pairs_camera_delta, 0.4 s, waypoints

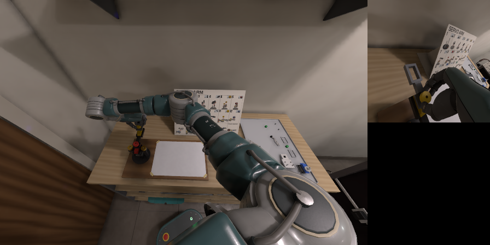R -244 14 654, 0 63 77, 80 -47 38, 18, tips 14 31 124, 24 65 125, 5 64 126, -10 43 56, -22 42 51. Base. Head -29 50. Camera 694, 0 -64 -77

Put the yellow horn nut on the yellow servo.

position x=+0 y=-2 z=-2 rotation rx=+2.8 ry=-7.6 rz=-14.0 grip=+3 thumb thumb_x=+0 thumb_y=-1 thumb_z=+0 index index_x=+0 index_y=+1 index_z=+0 middle middle_x=+0 middle_y=+3 middle_z=+0 ring ring_x=+0 ring_y=+0 ring_z=+0 little little_x=+1 little_y=-1 little_z=+0 | base forward=+0 left=+0 turn_left=+0.0 | head pan=+0.1 tilt=+0.0
